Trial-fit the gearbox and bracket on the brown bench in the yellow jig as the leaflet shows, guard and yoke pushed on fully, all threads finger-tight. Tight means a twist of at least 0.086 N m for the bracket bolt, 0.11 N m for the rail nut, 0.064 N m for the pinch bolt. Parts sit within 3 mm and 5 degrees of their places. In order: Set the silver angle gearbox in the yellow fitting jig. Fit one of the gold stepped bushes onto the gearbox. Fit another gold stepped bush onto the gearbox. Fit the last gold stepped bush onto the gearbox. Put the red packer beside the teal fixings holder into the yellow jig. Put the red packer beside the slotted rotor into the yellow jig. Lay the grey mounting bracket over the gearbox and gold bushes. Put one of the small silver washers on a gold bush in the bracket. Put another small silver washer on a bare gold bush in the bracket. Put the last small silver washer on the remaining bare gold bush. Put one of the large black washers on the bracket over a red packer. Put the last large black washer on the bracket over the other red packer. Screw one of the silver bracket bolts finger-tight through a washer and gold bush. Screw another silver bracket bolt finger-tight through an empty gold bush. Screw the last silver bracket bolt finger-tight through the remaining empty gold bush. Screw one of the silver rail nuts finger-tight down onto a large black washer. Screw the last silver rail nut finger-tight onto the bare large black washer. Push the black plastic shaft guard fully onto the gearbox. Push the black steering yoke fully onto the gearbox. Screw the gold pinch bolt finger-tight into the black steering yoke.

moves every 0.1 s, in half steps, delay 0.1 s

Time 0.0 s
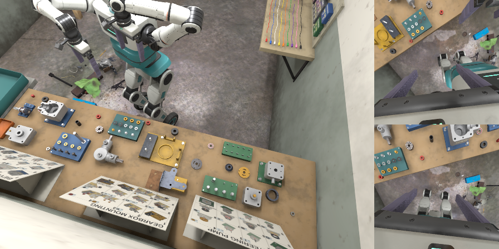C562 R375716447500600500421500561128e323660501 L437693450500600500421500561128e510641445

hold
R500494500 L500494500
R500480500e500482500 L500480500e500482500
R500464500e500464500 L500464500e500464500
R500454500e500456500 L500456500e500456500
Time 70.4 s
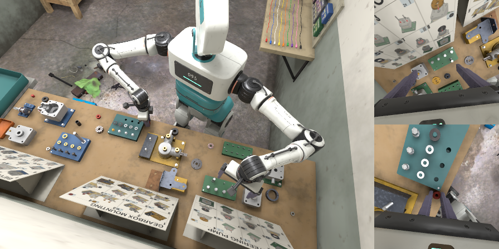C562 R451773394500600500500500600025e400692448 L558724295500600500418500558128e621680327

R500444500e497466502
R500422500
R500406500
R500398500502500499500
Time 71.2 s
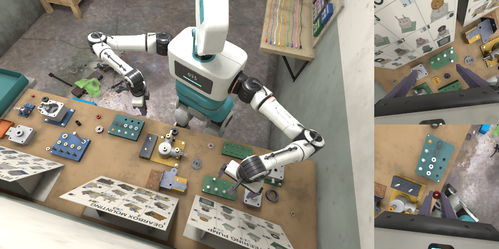C562 R451737392500600500500500600025e400676448 L558724295500600500418500558128e621680327

R505472419e519478429
R505490400e526484417
R505500392
R505504392
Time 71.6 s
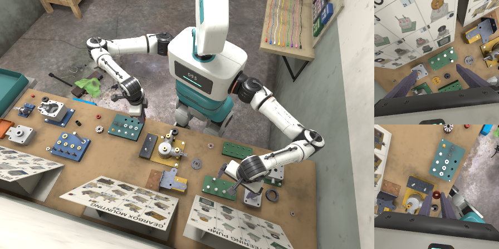C562 R452731374500600501500499600025e404671433 L558724295500600500418500558128e621680326

R506506394
R505512400
R503530422
R501550450
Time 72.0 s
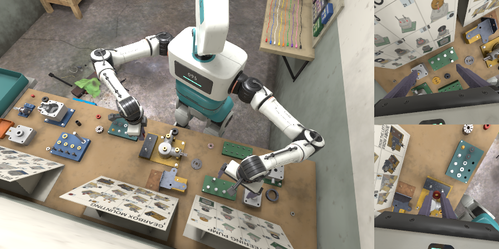C562 R453733352500600501500499600025e412672416 L558724295500600500418500558128e621680327

R498560475
R499560491e501524494
R501548497
R500534500
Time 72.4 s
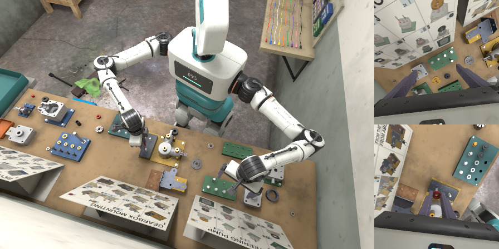C562 R453746347500600500500500600025e415677411 L558724295500600500418500558128e621680327

R500520500
R498510501
R500504500
hold
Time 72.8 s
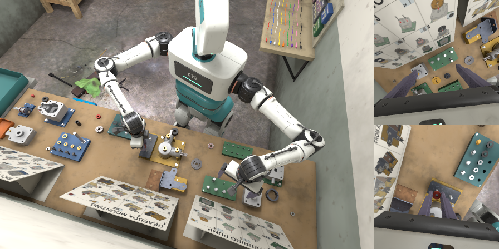C562 R453750347500600500500500600025e415680411 L558724295500600500418500558128e621680327

hold
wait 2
R503512501
R504524502
R504532502
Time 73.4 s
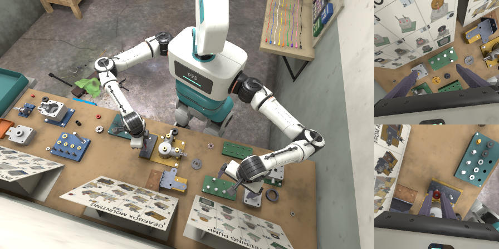C562 R453750347500600500500500600025e415680411 L558724295500600500418500558128e621680327

R503532501
R503528501
R503522501
R500516500
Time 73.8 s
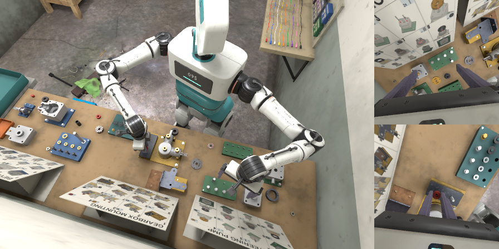C562 R454757347500600500500500600025e415684411 L558724295500600500418500558128e621680327

R500516500
R500518500
R500518500
R500514500
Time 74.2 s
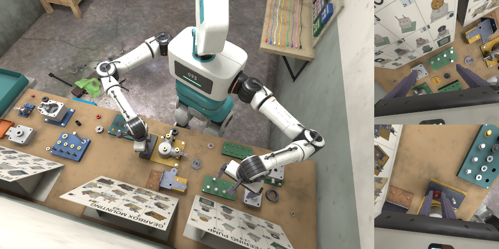C562 R454761347500600500500500600025e415686411 L558724295500600500418500558128e621680327

R500512500
R500508500
hold
hold
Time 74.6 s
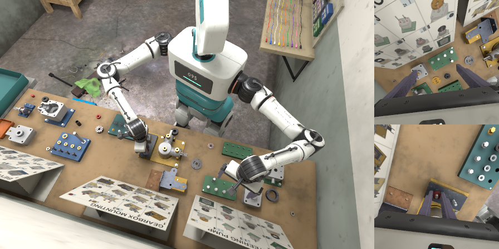C562 R454764347500600500500500600025e415687411 L558724295500600500418500558128e621680327

R500502500500500500512
hold
hold
hold
hold
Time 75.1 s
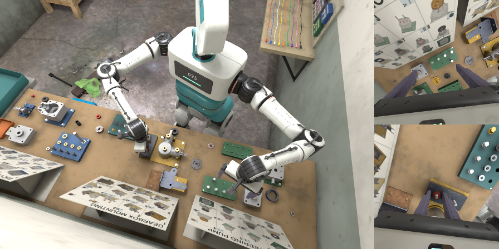C562 R454764347500600500500500600037e415688411 L558724295500600500418500558128e621680327

hold
R500486500
R500468500e498480501
R500440500e496464500
R499418498e500452500
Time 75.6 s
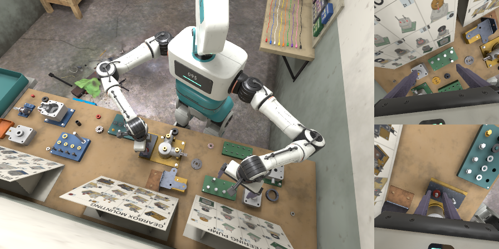C562 R454759347500600500500500600037e415686411 L558724295500600500418500558128e622680327

R498402501
R493398504
R476416518
R455442533500500500503
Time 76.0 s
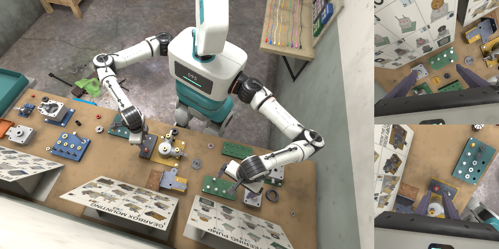C562 R453738348500600500500500600037e415675412 L558724295500600500418500558128e621681326

R433470547
R417490560
R410498564e459502585
R409500565e467502582
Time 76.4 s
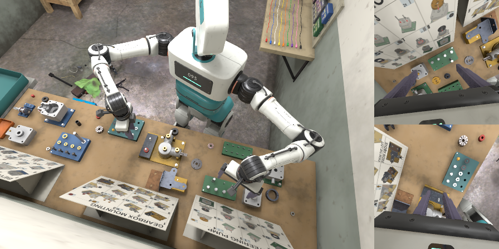C562 R438733359500600499500501600040e407673425 L558724295500600500418500558128e621681327

R410500564503500501500e473506581
R409502565e479508579
R407500563e485504581
R409500565
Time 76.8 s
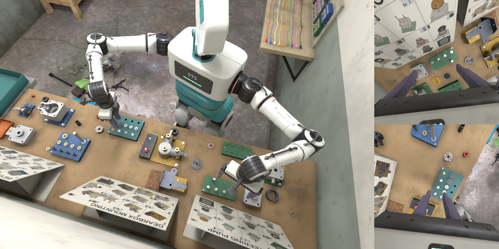C562 R418733373500600500500500600040e401674444 L558724295500600500418500558128e622680327

R410500564
R410500564
R410500564
R410502564
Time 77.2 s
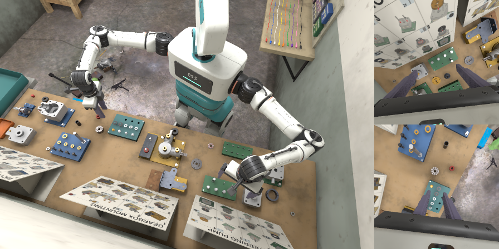C562 R398732387500600500500500600040e399676460 L558724295500600500418500558128e621681327

R412504563
R416508558e506500543
R435528546
R455546531
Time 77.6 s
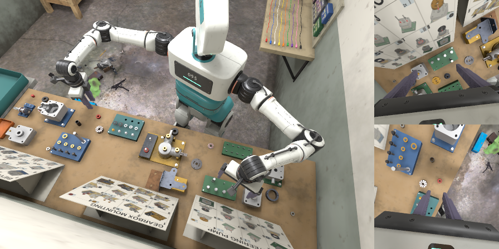C562 R379734400500600500500500600040e400678471 L558724295500600500418500558128e621680327

R479560516
R492562505
R500562500
R500562500
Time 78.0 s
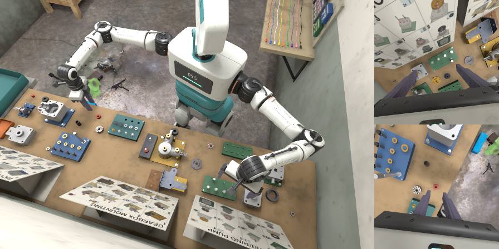C562 R375747404500600500500500600040e401681474 L558724295500600500418500558128e621680327

R500564500
R500562500
R500550500
R499534498
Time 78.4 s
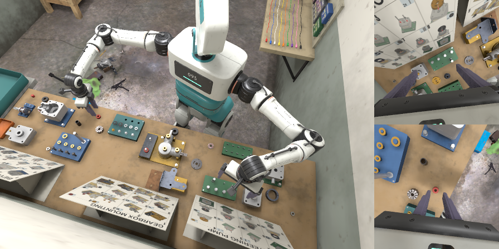C562 R375761404500600501500499600040e401684474 L558724295500600500418500558128e621680327

R500520500
R502510499
hold
R500502500
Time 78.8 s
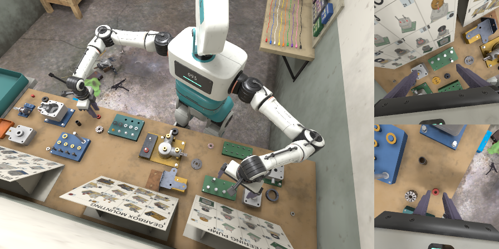C562 R375764403500600500500500600040e400686473 L558724295500600500418500558128e621680327

hold
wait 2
R502510499
R504520495
R504528495
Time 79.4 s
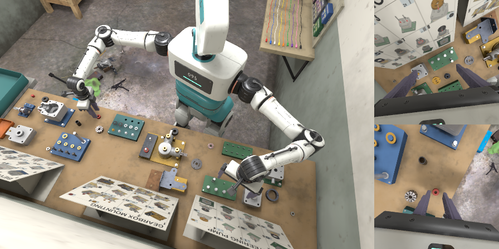C562 R375765403500600500500500600040e400686473 L558724295500600500418500558128e621680327

R501530497
R499528498
R500522500
hold
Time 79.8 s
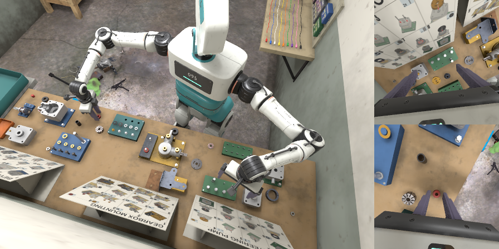C562 R376772403500600500500500600040e400688471 L558724295500600500418500558128e621680327

hold
R500500500
R500500500499500498460
hold
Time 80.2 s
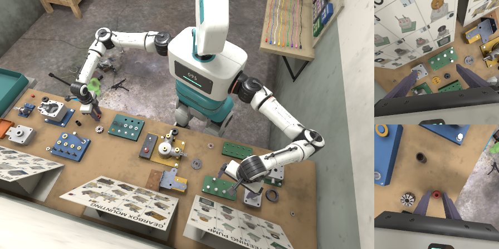C562 R376773403500600500500500600040e400688471 L558724295500600500418500558128e621680327

hold
hold
hold
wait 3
R500488500e499486503
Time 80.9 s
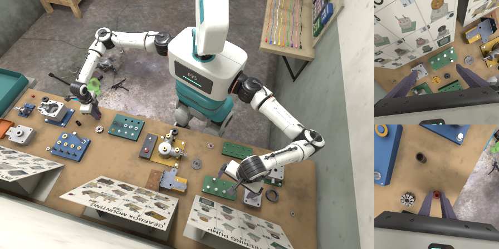C562 R376773403501600500500500600025e400688472 L558724295500600500418500558128e621680327

R500472500e500484504
R499444498
R500424500
R500406500
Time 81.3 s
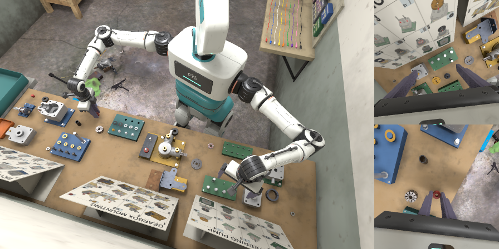C562 R376764403500600500500500600025e400686472 L558724295500600500418500558128e621680327

R500396500
R502396499500500500500
R508400497
R526420488
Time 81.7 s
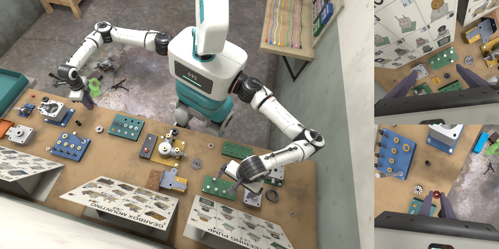C562 R376742403500600499500501600025e401681474 L558724295500600500418500558128e622680327

R547444477e498476482
R570470465
R586488457
R594500455
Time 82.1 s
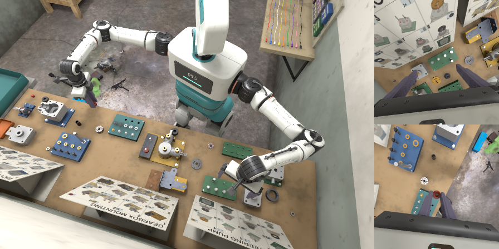C562 R388732397500600500500500600025e400677471 L558724295500600500418500558128e621680327

R596502454
R596500454
R596500454
R596500454e502484440
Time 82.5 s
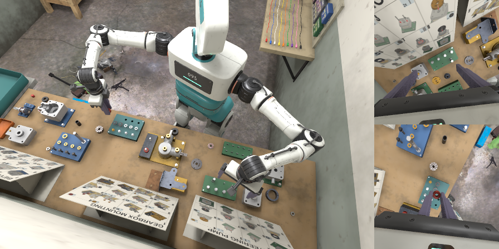C562 R409732387500600500500500600025e399676462 L558724295500600500418500558128e621680327

R596500454
R596498454
R596500454
R594500455
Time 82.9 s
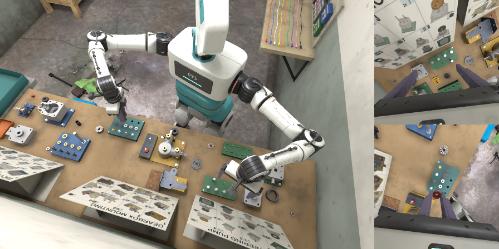C562 R430732377500600500500500600025e400673447 L558724295500600500418500558128e621680327

R594500455
R593504456
R586510457e531494426
R567528467e527498442
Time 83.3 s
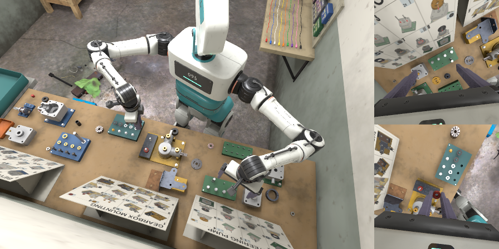C562 R450732367500600500500500600025e405672429 L558724295500600500418500558128e621680326

R544546479e517514463
R521558492
R505558497
R500546500
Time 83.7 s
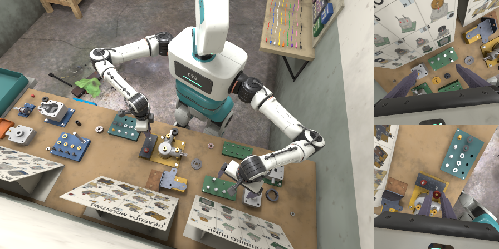C562 R459743363500600500500500600025e410675420 L558724295500600500418500558128e621680327

R500532500
R500518500
R500510500
hold
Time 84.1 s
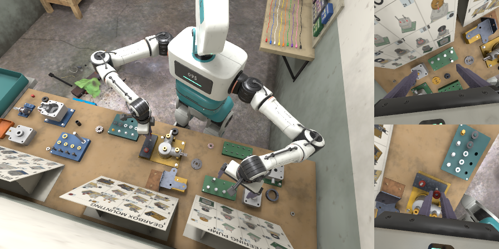C562 R459749363500600500500500600025e409679420 L558724295500600500418500558128e621680327

hold
R500500500
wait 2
R500512500
R500524500
R499532498
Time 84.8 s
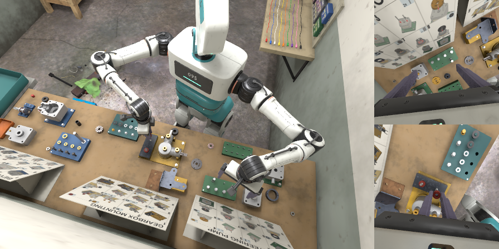C562 R459750363500600500500500600025e409680420 L558724295500600500418500558128e621680327

R499534498
R500528500
R500520500
R500518500
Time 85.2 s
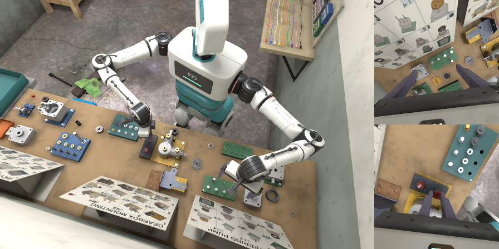C562 R458757363500600500500500600025e409683419 L558724295500600500418500558128e621680327

R500518500
R500516500
R500516500
R500516500
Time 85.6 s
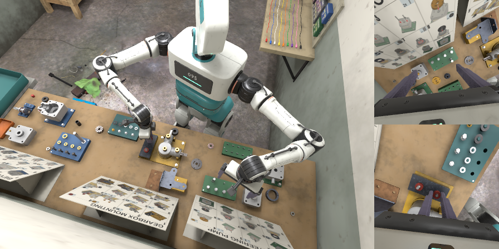C562 R458761362500600500500500600025e409685419 L558724295500600500418500558128e621680327

R500514500
R500508500
hold
hold
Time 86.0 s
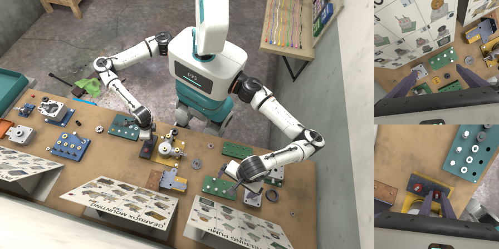C562 R458764363500600500500500600025e410687419 L558724295500600500418500558128e621680327

R500502500500500500512
hold
hold
hold
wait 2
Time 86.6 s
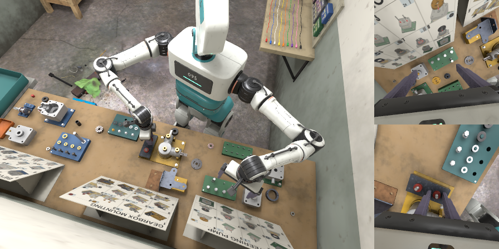C562 R458764363500600500500500600037e410687419 L558724295500600500418500558128e621680327

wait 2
R500486500e502488496 L489502502500498500460
R500468500e501474497 L474502504500496500460
R500442500e498468504 L451506509500494500460
R498422501e499464503 L430508513500492500460
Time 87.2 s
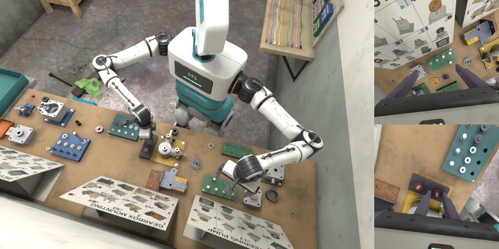C562 R459759363500600500500500600037e410684419 L554724295500600500417500556112e620680325

R498404501e499454506 L412510518500490500460
R493400504e502450506 L403510519500488500460
R477412517 L400510518500488500462
R456434532500500500523 L400510518500488500500
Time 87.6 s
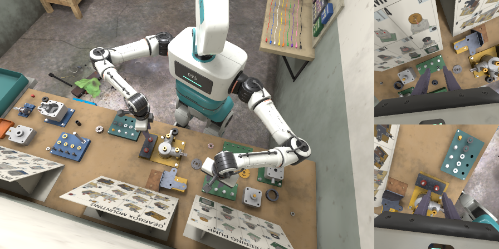C562 R457738363500600499500501600037e409675421 L535726299500600500413500549032e606680318

R436460548 L399510519500488500500
R419478558503500501500 L399510519499488503500
R412486563 L400512518499488503500
R413488564 L400512518498486501500
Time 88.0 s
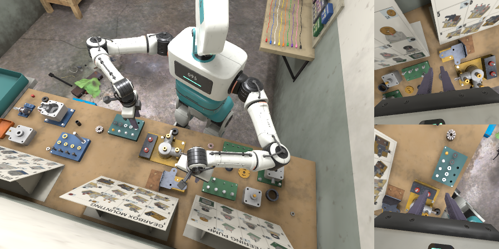C562 R442730374500600499500501600060e403672435 L512729303500600500409500541024e587680312

R413490564e484504595 L400510518498486501500e409494498
R412488563e492502592 L400510518500488500500e409492503
R412488563 L404512516501490502500
R410490564 L409520517499490503500
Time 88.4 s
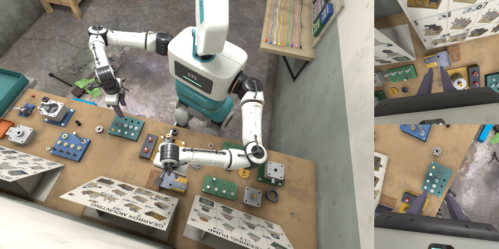C562 R423728388500600499500501600060e400673456 L491731307501600501405501532024e566680312

R412488563 L430536513498490501500
R415488563 L455550507498494501500
R419488558 L478556502
R429490552 L493556500
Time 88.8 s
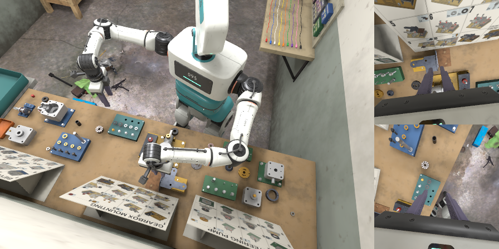C562 R404725402501600500500500600060e401676473 L477740310501600500403501526024e551682315

R448492538 L500546500
R467496523 L502532499
R485498510 L502518499
R497500502 L500508500
